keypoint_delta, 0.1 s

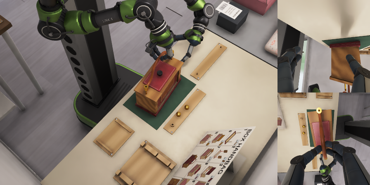R 42 975 729, -4 100 2, -82 -5 57, 6, tips 0 -12 145, 12 11 146, -12 12 146. L 121 1197 914, -77 51 -38, 42 -5 -91, 120, tips 0 69 145, 12 -68 147, -12 -68 147. Base. Camera 2039, -4 86 50, 100 4 0

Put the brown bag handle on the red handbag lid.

R499505498496499505506499499t500508497i500491496m500493497 L500500500502500496498500504t500500500i500500500m500500500 B500500500
